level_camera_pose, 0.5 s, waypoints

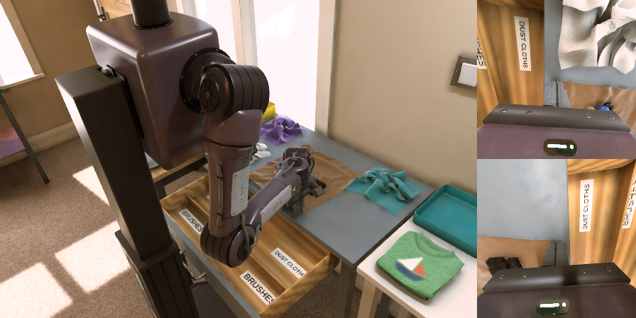R 112 797 782, 3 100 2, -79 3 -61, 3. L -54 792 988, 8 99 6, 79 -10 61, 2. Base. Camera 1613, -6 59 80, 100 10 0
R528699445503600502421503439003 L487698497508599506579490561002 B500500500

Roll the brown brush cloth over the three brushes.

R529693446511599508422513439004 L488692498508599506579490561003 B501499500
